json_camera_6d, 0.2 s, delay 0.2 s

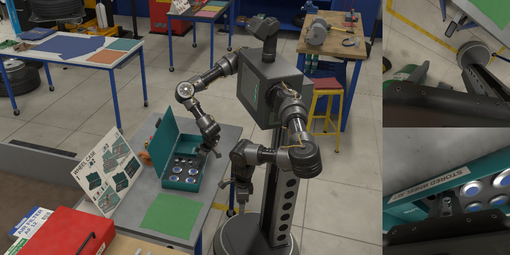R 41 200 2033, -31 73 61, -36 51 -78, 20. L 205 326 1509, 2 84 55, 2 -55 84, 79. Base. Camera 2168, -2 -84 -54
{"right": {"position": [0.041, 0.200, 2.033], "rotation": [0.880, 0.463, -0.103, -0.359, 0.508, -0.783], "gripper": 0.020}, "left": {"position": [0.205, 0.326, 1.509], "rotation": [-1.000, 0.002, 0.029, 0.023, -0.546, 0.838], "gripper": 0.079}, "base": [0.000, 0.000, 0.000]}

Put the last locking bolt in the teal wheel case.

{"right": {"position": [0.041, 0.200, 2.033], "rotation": [0.881, 0.462, -0.103, -0.359, 0.509, -0.783], "gripper": 0.030}, "left": {"position": [0.205, 0.326, 1.509], "rotation": [-1.000, 0.003, 0.029, 0.023, -0.546, 0.838], "gripper": 0.079}, "base": [0.000, 0.000, 0.000]}
